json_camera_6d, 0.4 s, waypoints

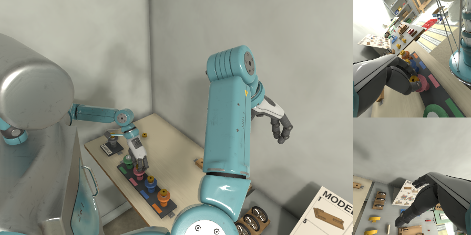R 189 51 580, -3 81 59, 98 -10 19, 96, tips 15 -12 123, 21 106 124, 4 106 125. L -162 209 1043, -4 81 59, -66 -46 59, 16, tips 20 -31 123, 24 -61 125, 6 -63 124. Base. Camera 1670, 3 -81 -59
{"right": {"position": [0.189, 0.051, 0.580], "rotation": [-0.217, -0.578, 0.787, 0.976, -0.102, 0.194], "gripper": 0.096, "thumb": [0.015, -0.012, 0.123], "index": [0.021, 0.106, 0.124], "middle": [0.004, 0.106, 0.125]}, "left": {"position": [-0.162, 0.209, 1.043], "rotation": [-0.748, 0.370, -0.551, -0.663, -0.461, 0.590], "gripper": 0.016, "thumb": [0.020, -0.031, 0.123], "index": [0.024, -0.061, 0.125], "middle": [0.006, -0.063, 0.124]}, "base": [0.000, 0.000, 0.000]}

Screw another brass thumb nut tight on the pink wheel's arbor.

{"right": {"position": [0.189, 0.051, 0.580], "rotation": [-0.217, -0.578, 0.787, 0.976, -0.101, 0.194], "gripper": 0.096, "thumb": [0.015, -0.012, 0.123], "index": [0.021, 0.106, 0.124], "middle": [0.004, 0.106, 0.125]}, "left": {"position": [-0.163, 0.211, 1.044], "rotation": [-0.826, 0.307, -0.473, -0.562, -0.505, 0.655], "gripper": 0.001, "thumb": [0.014, -0.057, 0.112], "index": [0.021, -0.044, 0.119], "middle": [0.006, -0.050, 0.119]}, "base": [0.000, 0.000, 0.000]}
